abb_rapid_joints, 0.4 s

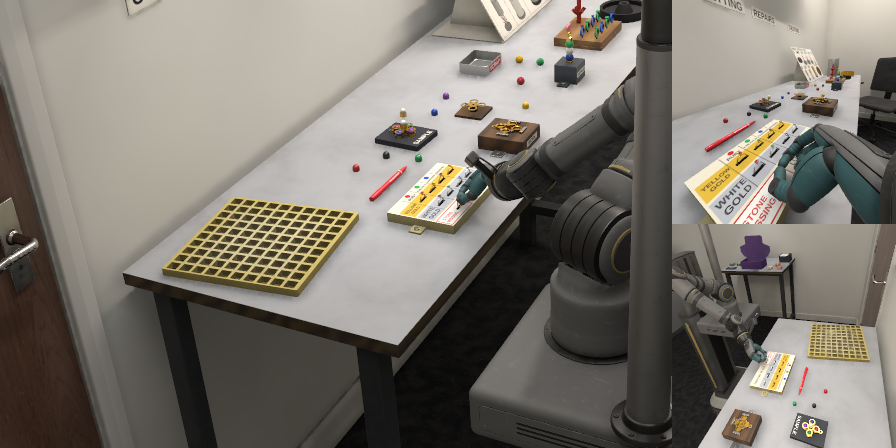R joints 114 53 66 134 13 -33 -1, 413 -290 885, 74 15 -66, 20 -98 0, 0, tips 15 31 90, 16 44 92, 6 37 55. Torso joints 525. Base. Camera -373 1238 1844, 49 -71 -50, -85 -51 -11
MoveAbsJ [113.9,53.0,66.3,134.1,13.0,-33.0,-0.9], vmax, fine, tool0;
g_MoveTo 0.0;
Set_thumb [15.2,31.4,90.3];
Set_index [16.2,44.3,91.7];
Set_middle [5.6,37.4,55.1];
Set_torso [525.3];
Set_base [0.0,0.0,0.0];

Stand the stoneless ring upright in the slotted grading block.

MoveAbsJ [113.1,54.5,65.1,133.8,11.9,-33.9,-1.1], vmax, fine, tool0;
Set_thumb [15.6,34.4,88.9];
Set_index [16.7,40.7,89.6];
Set_middle [5.6,37.4,55.0];
Set_base [0.0,-0.1,0.0];
